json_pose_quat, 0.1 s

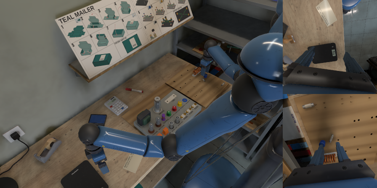R 417 -440 913, 0 1 -100, 17 99 1, 40. L 501 495 1046, 0 0 -100, -86 50 0, 94. Base. Camera 85 670 1880, 44 -52 -73, -80 -59 -7
{"right": {"position": [0.417, -0.440, 0.913], "rotation": [0.000, -0.084, -0.996, -0.004], "gripper": 0.040}, "left": {"position": [0.501, 0.495, 1.046], "rotation": [0.002, 0.499, -0.867, -0.001], "gripper": 0.094}, "base": [0.000, 0.000, 0.000]}

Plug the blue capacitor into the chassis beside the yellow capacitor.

{"right": {"position": [0.416, -0.468, 0.902], "rotation": [0.000, -0.084, -0.996, 0.000]}}
